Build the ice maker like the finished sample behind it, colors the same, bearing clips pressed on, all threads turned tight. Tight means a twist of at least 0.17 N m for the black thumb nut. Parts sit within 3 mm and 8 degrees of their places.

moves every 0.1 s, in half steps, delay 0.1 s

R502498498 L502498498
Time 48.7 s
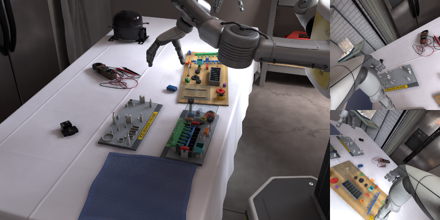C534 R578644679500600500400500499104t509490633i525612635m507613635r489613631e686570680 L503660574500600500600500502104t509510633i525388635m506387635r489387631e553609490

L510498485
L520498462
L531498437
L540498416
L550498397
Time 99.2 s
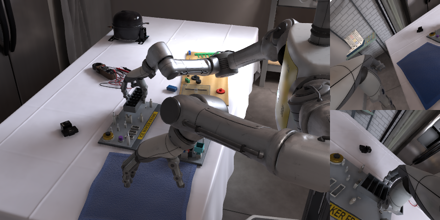C534 R471703578502600505405500531047t513519634i526582635m507582635r489547560e567682610 L495660412500600500599500484104t509510633i525388635m506387635r489387631e572593339

R502508500t500524495
R502506498t499524495
R501502494t499524495m500489496
R499500494498500500500t499524495
R500502498496500502500t499524495
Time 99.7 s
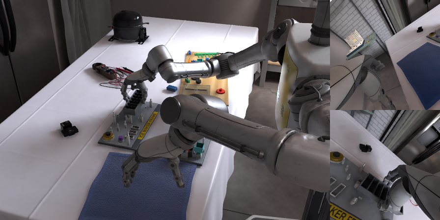C534 R471705577501600506405499531047t513519634i526582635m507582635r489547560e568683609 L495660412500600500599500484104t509510633i525388635m506387635r489387631e572593339

R502504502494500501500t499524495m500489497
R504506502494500503500t499524495
R504506502496500504500t499524495
R504508502499500506500t499524495
R502508502501500508500t499524495
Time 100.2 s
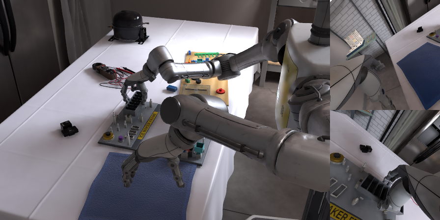C534 R471707578499600501405499532046t513519634i526581635m507582635r489547560e570685609 L495660412500600500599500484104t509510633i525388635m506387635r489387631e572593339

R504510500501500508500t499524495
R504510500501500508500t499524495
R504510500503500508500t499524495
R502508500503500508500t499524495
R504510500501500506500t499524495
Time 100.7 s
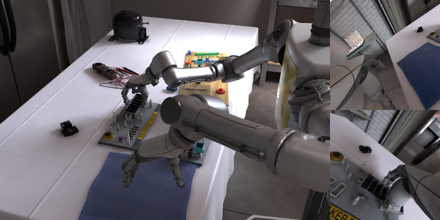C534 R471710578492600503405492531046t513519634i526581635m507582635r489547560e574688609 L495660412500600500599500484104t509510633i525388635m506387635r489387631e572593339

R504510500t499524495
R504506500t499524495
R508502499t499524495
R508500499500500498500t499524495
R504500498499500494500t499524495
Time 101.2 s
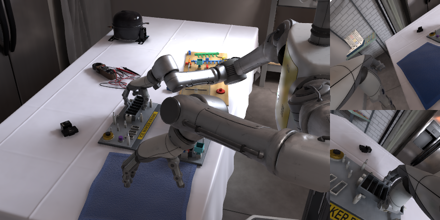C534 R471712578490599504406489531046t513519634i526581635m507582635r489547560e576689608 L495660412500600500599500484104t509510633i525388635m506387635r489387631e572593339

R498504500497500490500t499524495
R496506502495500487500t499523495i499488498
R498506502495500489500t499523495
R500502502497498494500t499524495
R500502502t499524495
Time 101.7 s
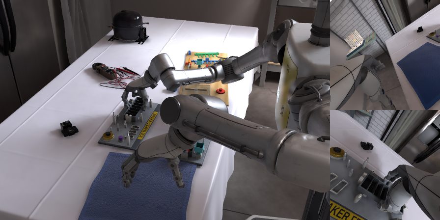C534 R471714578498600501405498532046t513519634i526582635m507582635r489547560e573688608 L495660412500600500599500484104t509510633i525388635m506387635r489387631e572593339

R500500502500500498500t499524495e494494503
R502498500t499524495
Rt499524495
Rt499524495
Rt499524495
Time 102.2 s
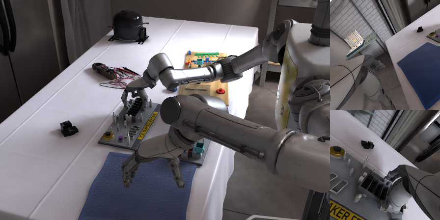C534 R471714578500600501405500531046t513519634i526582635m507582635r489547560e572687608 L495660412500600500599500484104t509510633i525388635m506387635r489387631e572593339

Rt499524495
Rt499524495
R502498502t499524495
Rt499524495
Rt499524495
Rt499524495m499489497
R502500500t499518497i499491499m499492498
Rt500506499i500497499m500497499
Rt500499500i500501500m501500500
Rm500501500
Rt500499500i500501500
Ri500501500m500501500
Rt500498500i500503500m500503500
Rt499497500i500503500m500504500
Rm500503500
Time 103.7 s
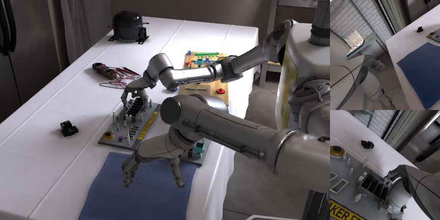C534 R471715578500600501405500531053t513516634i526585635m507585635r489547560e572687608 L495660412500600500599500484104t509510633i525388635m506387635r489387631e572593339

Rm500501500r500498504
Rr500499505
Rt500501500r500499506
R502496500r500499506
R502488500m499500500r500499505
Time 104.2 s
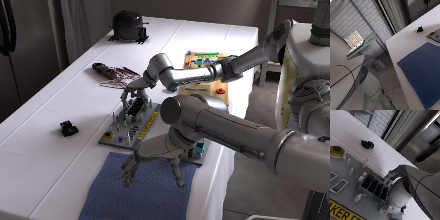C534 R471715578500600501405500531057t513514634i526587635m507587635r489546566e572687608 L495660412500600500599500484104t509510633i525388635m506387635r489387631e572593339

R502478502r500498504
R502470502
R504468500
R502476500r500500501
hold
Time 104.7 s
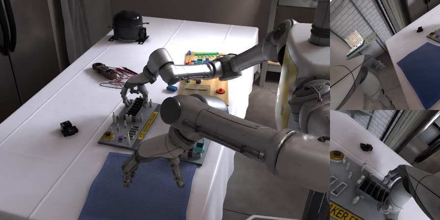C534 R471709578500600501405499531056t513515634i526587635m506587635r489543571e571685609 L495660412500600500599500484104t509510633i525388635m506387635r489387631e572593339

hold
hold
R504482502t501503500i500496500m500497500
R505464507500498500500t501507500i500493500m500493500
R514444518t502510500i500490500m500490500
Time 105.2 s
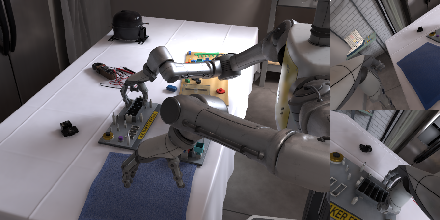C534 R471706578499600501405499531053t513516634i526585635m506586635r489544571e570684610 L495660412500600500599500484104t509510633i525388635m506387635r489387631e572593339

R524436533500496500500t502511500i500489500m500489500
R540434559t502510500i500489500m500489500
R553440580500496500500t501504500i500495500m500496500e556456561
R565454600498494500500t500503500i499496500m500495500
R574468611498494500500t500499500i499499500m501500500
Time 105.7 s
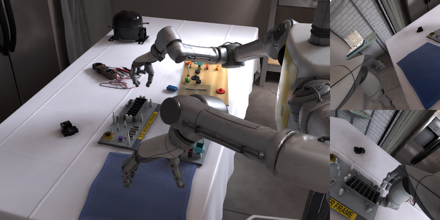C534 R480691592499600501404499528027t515529634i526571635m506572635r489544571e576676619 L495660412500600500599500484104t509510633i525388635m506387635r489387631e572593339

R578480615500494500500t500505499i499496499m500497499r500500499
R576488615500494498500t500501500i500499500m500499500r499500500
R576494613500494498500t500502500r499500500
R576496615500496500500t500508498i500496499m500496499r500500498
R578498615500496500500t500500501i500501500m500500501r501500500
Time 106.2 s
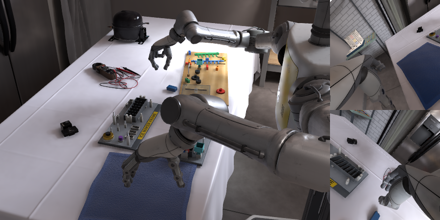C534 R499687621500600500403500522022t515531634i525569635m507570635r489544571e604665633 L495660412500600500599500484104t509510633i525388635m506387635r489387631e572593339

R578500615500494498500t500499500
R578500615502494498500t499496501m500502501e576474503
R576498615502496500500t500499500
R574500611500496500500
R572500609500494498500
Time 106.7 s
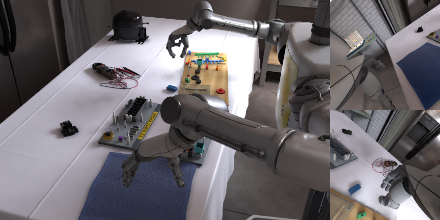C534 R519687651499600500402499518022t515531634i525570635m507570636r490544571e627658635 L495660412500600500599500484104t509510633i525388635m506387635r489387631e571593339

R567508598
R555520583502496500500
R536540552
R519550524
R507548507500500498500
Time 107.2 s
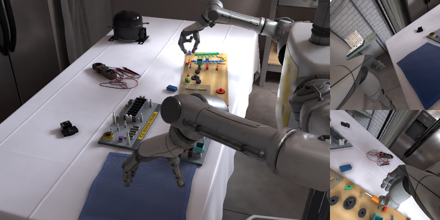C534 R532693672499600499401499514022t515532634i525570635m507570635r490544571e636656633 L495660413500600500599500484104t509510633i525388635m506387635r489387631e571593339

R502534500
R502518496
R502504496502500500500
hold
hold
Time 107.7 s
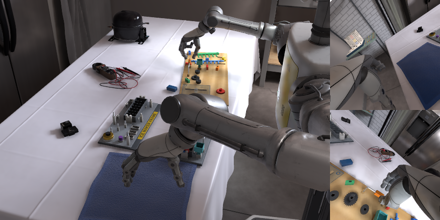C534 R533700672500600500401500514022t515532634i525570635m507570635r490544571e636659632 L495660413500600500599500484104t509510633i525388635m506387635r489387631e571593339

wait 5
R500496496
hold
hold
hold
R500504498
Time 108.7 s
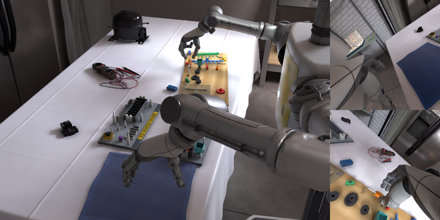C534 R533700672500600500401500514022t515532634i525570635m507570635r490544571e636659632 L495660413500600500599500484104t509510633i525388635m506387635r489387631e571593339

R500510496
R500516496
R502518498
R502518498
R502516498
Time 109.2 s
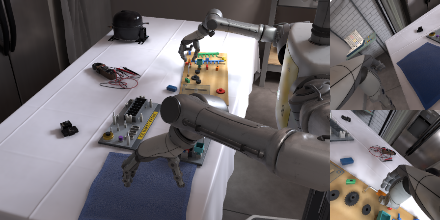C534 R533704672500600500401500514022t515532634i525570635m507570635r490544571e636661632 L495660413500600500599500484104t509510633i525388635m506387635r489387631e571593339

R500510498
R500506498
hold
R502500500
hold
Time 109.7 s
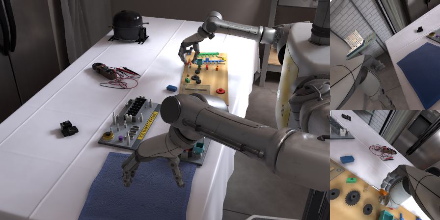C534 R532706672500600500401500514022t515532634i525570635m507570635r490544571e636663631 L495660413500600500599500484104t509510633i525388635m506387635r489387631e571593339

R502498498
Rt500501500i500499500m500498500
Rt501505500i500496500m500495500
Rm500495500
Ri500496500m500495500
Rt501504500i500495500m500495500
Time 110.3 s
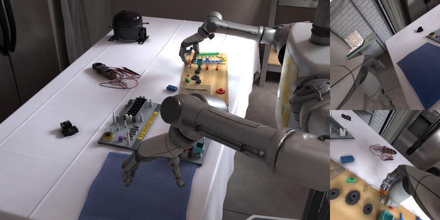C534 R533706672500600500401500514014t516536634i525566635m507565636r490544571e636663631 L495660413500600500599500484104t509510633i525388635m506387635r489387631e571593339

Rm500495500
Rt500501500i500495500m500497499
Ri500499500
Rt501509498i499497499m500496498r500500499
Rt502517495i499495498m500493497r500500497
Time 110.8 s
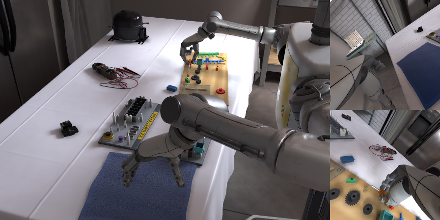C534 R533706672500600500401500514010t516536635i526562636m507562635r490544571e636663631 L495660413500600500599500484104t509510633i525388635m506387635r489387631e571593339

Rt502522492i498492496m499490495
Rt502520492i499491496r500500497
Rt502520493i498490496m499489495r500500497
Rt502519493r500500497
Rt502519493i498490497r500500497
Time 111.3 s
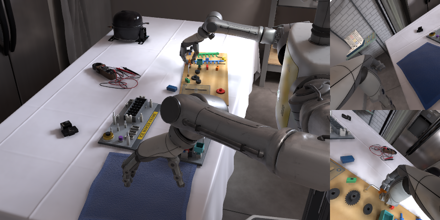C534 R533706672500600500401500514007t517539634i525562635m507562635r490544567e636663631 L495660413500600500599500484104t509510633i525388635m506387635r489387631e571593339

R502494498t502519493r500500497
R502482498t502520493r500501497
R500466498t502520493r500501497
R497444494500502500500t502520493
R490430485t502520493r499501498
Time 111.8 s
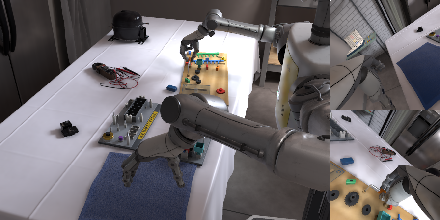C534 R532702672500600500401500514007t517539634i525562635m507561635r490545562e636661632 L495660413500600500599500484104t509510633i525388635m506387635r489387631e571593339

R470428460500504500500t502520493
R449436434500504500500t501520493r499502499
R431452412500504500500t501520493
R421472401500504500500t501520493
R417486394500504500500t501520493
